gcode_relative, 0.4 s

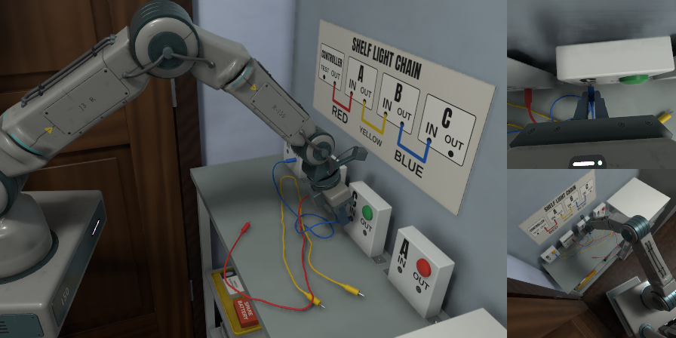R 717 155 59, 39 13 -91, 30 -95 0, 10. Base. Camera 474 -627 637, 4 87 -49, 100 -5 1

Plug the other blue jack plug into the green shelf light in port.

G91 G1 X15.1 Y4.8 Z2.2 A0.4 B-1.2 C0.0 S0.3
M100 (base) -0.4 0.0 0.0
